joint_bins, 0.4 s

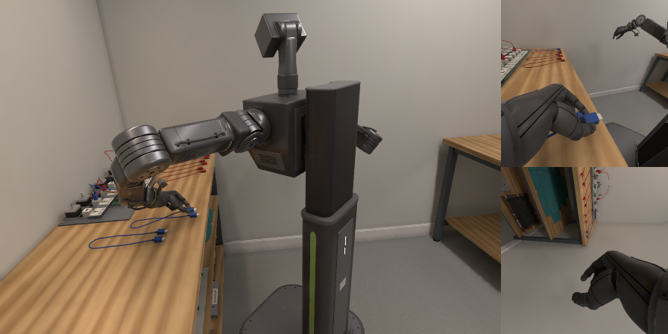R joints -41 42 60 125 70 -57 -64, 360 -528 138, 48 -53 -70, 77 63 5, 13, tips 13 21 104, 13 57 105, 5 37 62, -8 34 55, -18 33 50. L joints 40 101 -77 118 149 -52 -53, 259 294 56, -49 -49 -72, -71 70 0, 7, tips 13 -25 104, 13 -52 105, 6 -37 56, -8 -34 50, -18 -34 46. Torso joints 685. Base. Camera -495 798 526, 63 -69 -36, -75 -65 -6

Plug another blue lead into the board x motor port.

128 128 128 128 128 128 128 42 128 128 128 128 128 128 128 128 128 128 128 128 128 128 128 135 129 126 129 125 131 131 0 128 128 128 128 128 128 128 128 128 128 128 128 128 128 128 128 128 128 128
